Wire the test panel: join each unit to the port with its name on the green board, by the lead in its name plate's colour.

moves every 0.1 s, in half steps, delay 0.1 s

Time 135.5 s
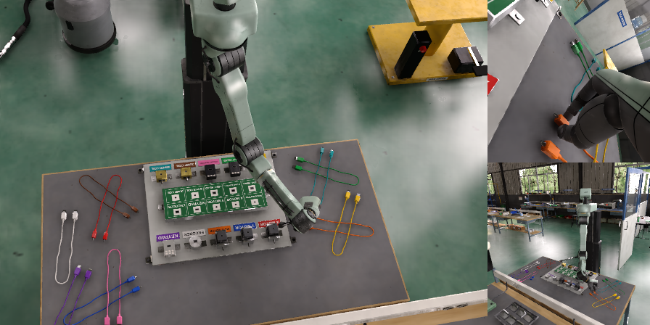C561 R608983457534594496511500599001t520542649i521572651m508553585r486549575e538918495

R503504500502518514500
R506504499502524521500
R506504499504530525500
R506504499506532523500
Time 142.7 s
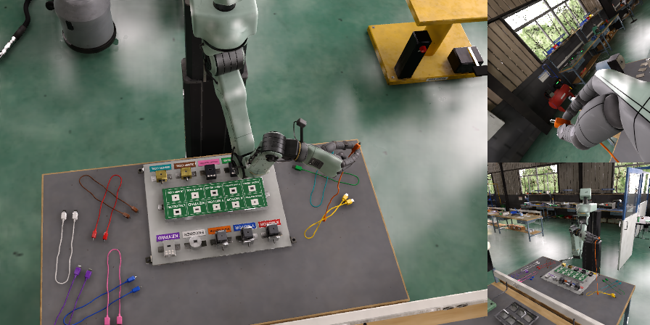C561 R614838454581526553555499417000t521543648i521570650m508554576r486551568e536908476

R532482525
R541480532m500500501r500500501
R546478535
R550476537
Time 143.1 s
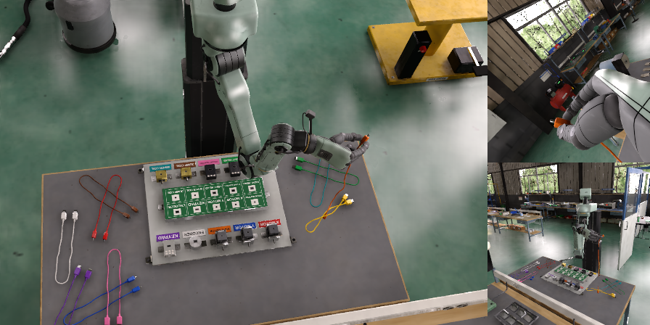C561 R621833460580526554556500417001t521542648i521571651m508554576r486551568e542905475

R550472540
R550472540
R550476537
R545478534
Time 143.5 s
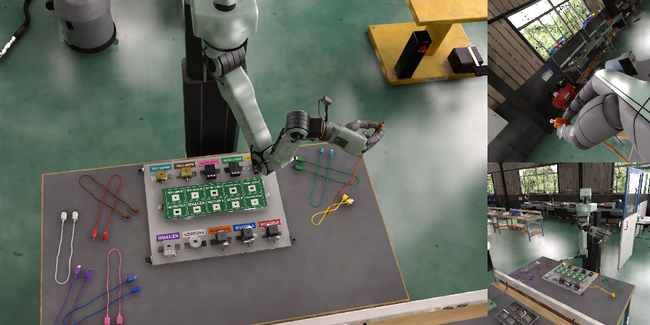C561 R632827468580526554556499417001t521542648i521571651m508554576r486551568e554901477

R536480528
R528484522
R520488517
R512492511
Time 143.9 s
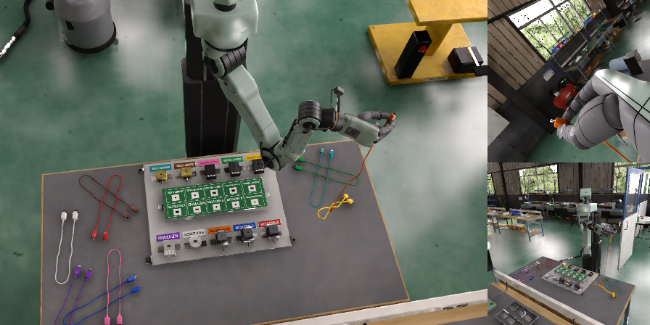C561 R640824474580526554556500417001t521542648i521571651m508554576r486551568e562897480

R505496503
R502498501
R500500500
hold
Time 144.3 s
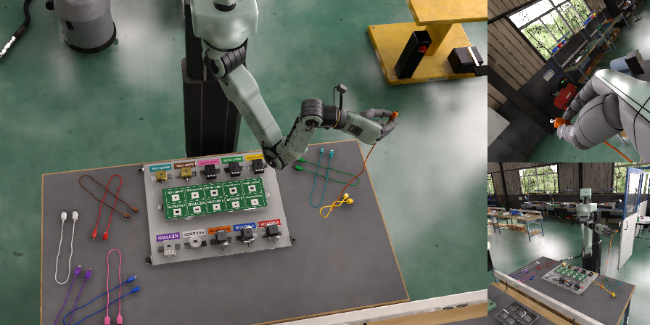C561 R641823475580526553555500417001t521542648i521571651m508554576r486551568e564896481

hold
hold
R500538500t499507498
R500574500
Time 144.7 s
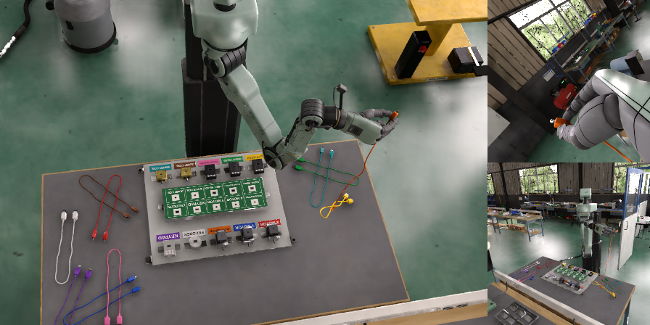C561 R642824475580526553556499417001t521542648i521571651m508554576r486551568e564897481

R499572502t500509497i502491497
R499540502t501511497i502490497
R500476500t501509497i501491497m500500499r500500499
R500414500t501507498i501493498
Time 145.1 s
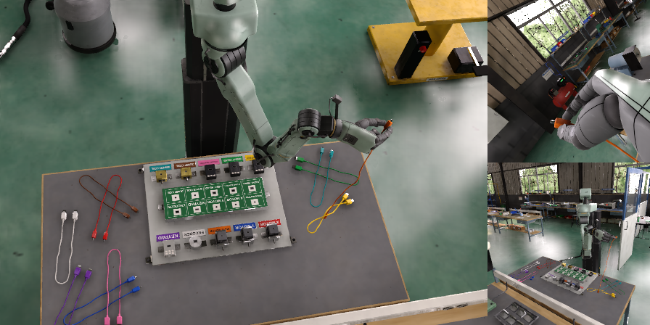C561 R641836475580526554556500417000t520543648i522571650m508554577r486551568e556907489

R500386500t501509498i501491498
R500384500t501511497i502490497
R500384500t501512496i502488496
R497444500t501513496i502486496
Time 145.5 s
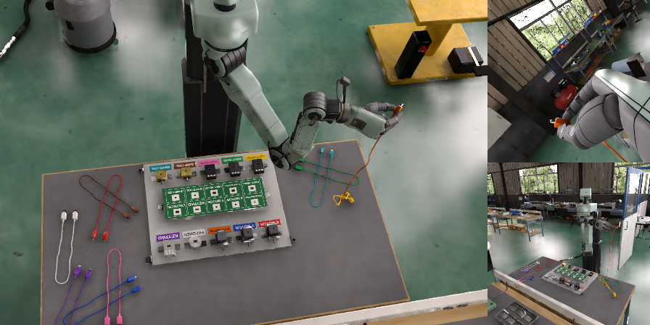C561 R642811475580526554556500417000t520543649i522571651m508554576r486551567e569889477

R497542500t501515495i502485495
R500604500i502484495
R501566498
R500468500
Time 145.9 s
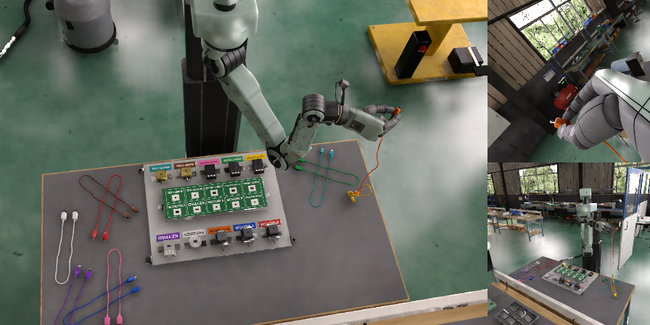C561 R642817475580526553555500417000t520543648i521571651m508554576r486551567e567892478

R499400502
R499384502
R500390500
R498428499
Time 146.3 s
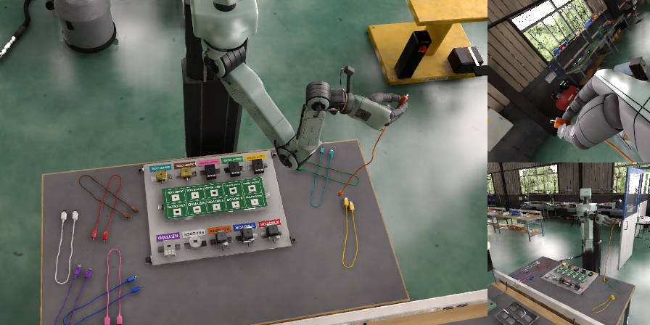C561 R642799475580526554556499417000t520543648i521570651m508554576r486551567e575878472

R497474500
Rt501513496i502487496
Rt501508497i501491497m500501500
Rt501507498i501493498
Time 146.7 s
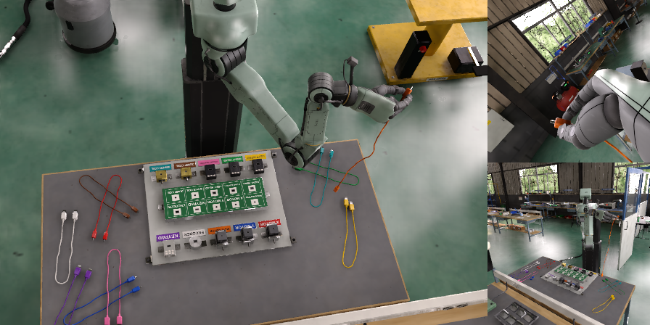C561 R641793475580526553556500417000t520543648i521571651m508554575r486551567e578868469

Rm500500501
Rr500500501
hold
R500500500
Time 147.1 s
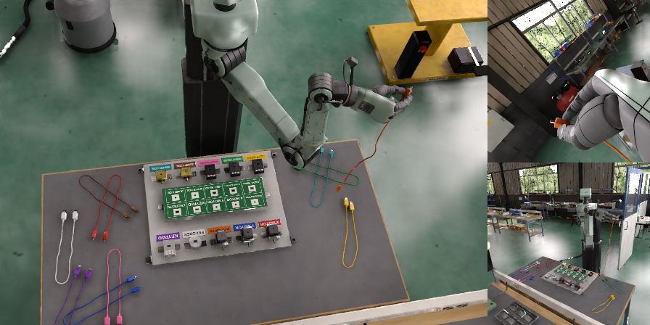C561 R641793475580526553556499417001t520542648i521571651m508554576r486551568e578868469

hold
hold
hold
hold
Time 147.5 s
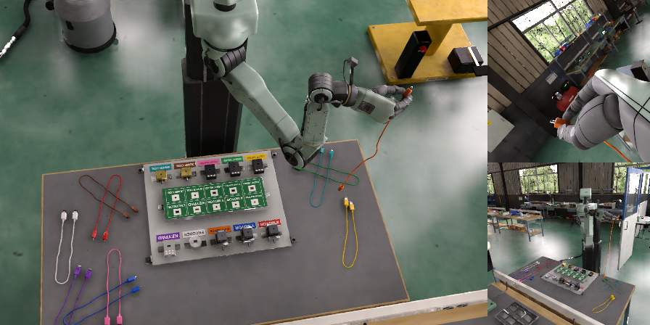C561 R642793475580526553556499417001t520542648i521571651m508554576r486551568e578868469

hold
hold
hold
hold
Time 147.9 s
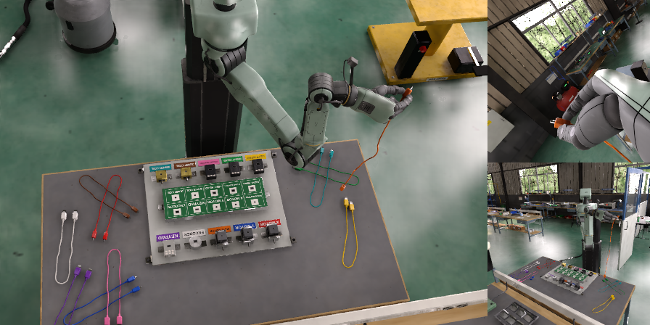C561 R641793475580526553556500417001t520542648i521571651m508554576r486551568e578868469

hold
hold
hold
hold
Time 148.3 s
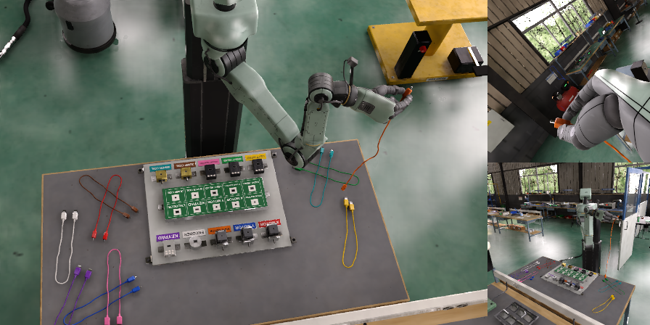C561 R641793475580526553556499417001t520542648i521571651m508554576r486551568e578868469

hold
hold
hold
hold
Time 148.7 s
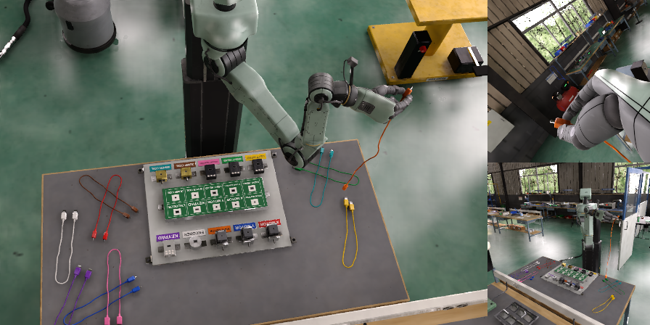C561 R641793475580526553556499417001t520542648i521571651m508554576r486551568e578868469

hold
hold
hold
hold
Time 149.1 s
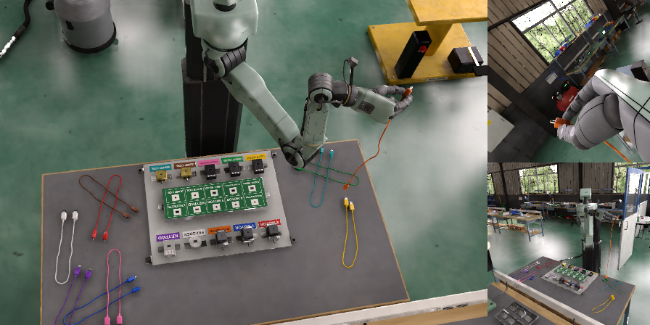C561 R641793475580526553556499417001t520542648i521571651m508554576r486551568e578868469

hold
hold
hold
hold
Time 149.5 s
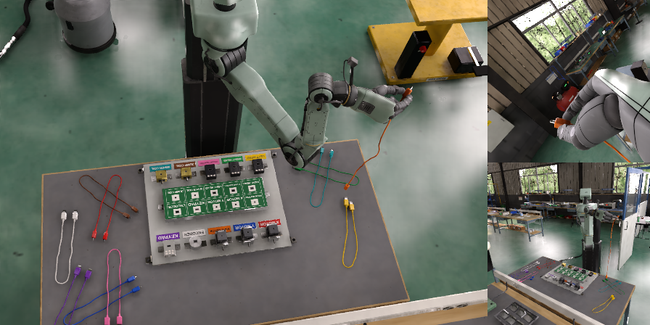C561 R641793475580526553556499417001t520542648i521571651m508554576r486551568e578868469

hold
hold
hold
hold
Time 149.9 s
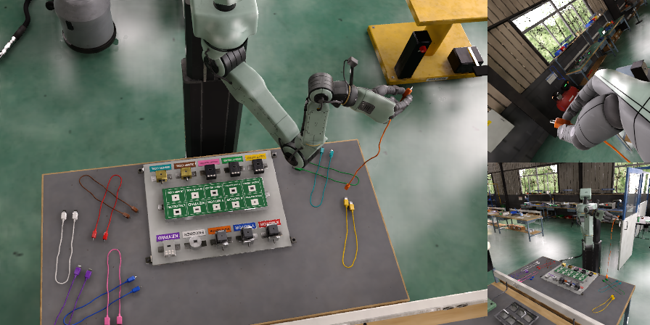C561 R641793475580526553556499417001t520542648i521571651m508554576r486551568e578868469

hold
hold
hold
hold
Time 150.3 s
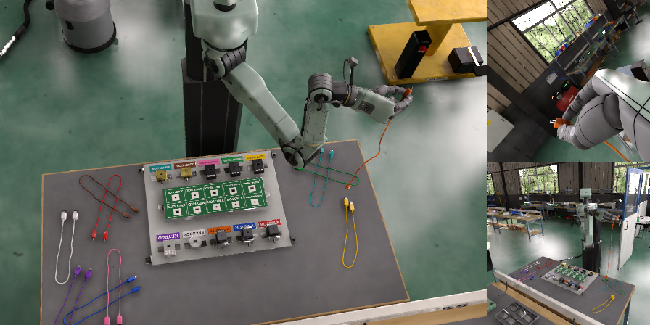C561 R641793475580526553556499417001t520542648i521571651m508554576r486551568e578868469

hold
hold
R500540497499502502500
R497582493497504505500
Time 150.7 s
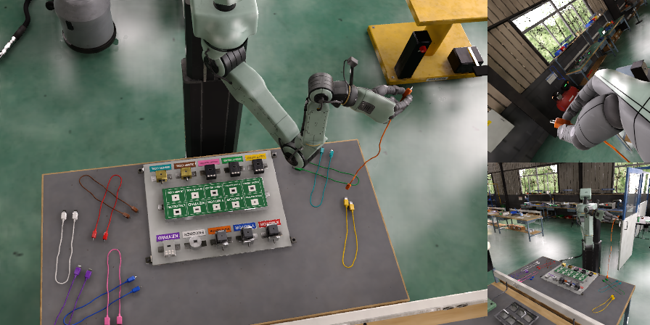C561 R641794475581526553555499417001t520542648i521571651m508554576r486551568e578868469

R495612489495506507500
R493624483491510509500
R488592475490512510500
R486546468489510512500t501509497i501491497
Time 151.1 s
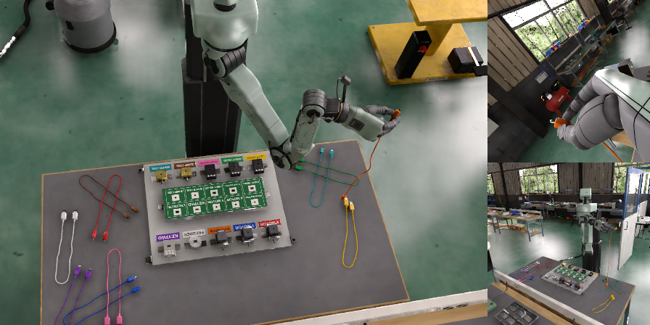C561 R640819472582533547550498413001t520542648i521571651m508554576r486551568e570888477

R484516457488512514500t501511497i502490497
R484502447491512513500t501509497i501491497r500500499
R484496440491512513500t501510497i502490497
R484496432489512512500t501507498i501493498
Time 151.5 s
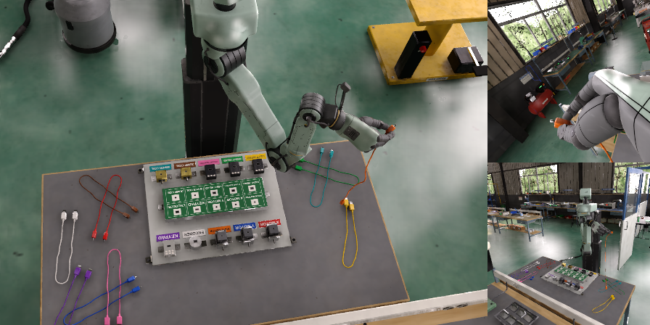C561 R637823461582544537543496410001t520542648i521571651m508554576r486551568e567889475

R482494424489512512500t501508498i501492498
R484496418489512512500
R484500415489514512500t500507498i501492498
R485504414489514512500t501509498i502491497
